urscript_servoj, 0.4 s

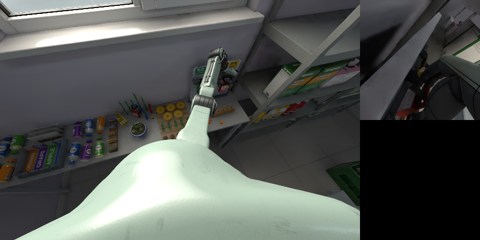R joints 26 56 47 -34 -87 51, 714 -428 1047, -13 -1 -99, 13 -99 0, 58, tips 19 17 149, 31 95 150, 8 95 150, -14 48 78. Torso joints 716. Base. Camera 96 -10 1679, 50 -7 -87, -14 -99 0
servoj([0.4524, 0.9772, 0.8277, -0.5943, -1.5192, 0.8877])
rq_move(126)
set_thumb([0.019, 0.017, 0.149])
set_index([0.031, 0.095, 0.150])
set_middle([0.008, 0.095, 0.150])
set_ring([-0.014, 0.048, 0.078])
set_torso([0.716])
set_base([0.000, 0.000, 0.0000])

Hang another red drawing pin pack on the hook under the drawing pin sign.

servoj([0.4447, 0.9791, 0.9186, -0.5908, -1.5845, 0.8654])
rq_move(125)
set_ring([-0.014, 0.049, 0.079])
